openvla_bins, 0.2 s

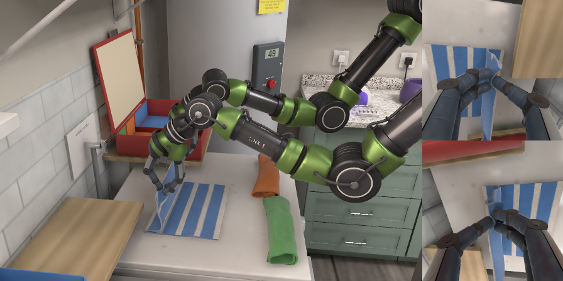R -94 35 1102, -16 89 44, 98 20 -5, 0, tips 0 -7 143, 12 8 145, -12 8 145. L -121 115 926, -16 88 44, -98 -21 5, 0, tips 0 8 143, 12 -9 145, -12 -9 145. Base. Camera 628, 1 -91 -42

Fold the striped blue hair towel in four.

138 139 131 127 133 118 0 128 128 128 128 128 128 128 128 128 138 139 132 127 133 118 0 128 128 128 128 128 128 128 128 128 128 128 128
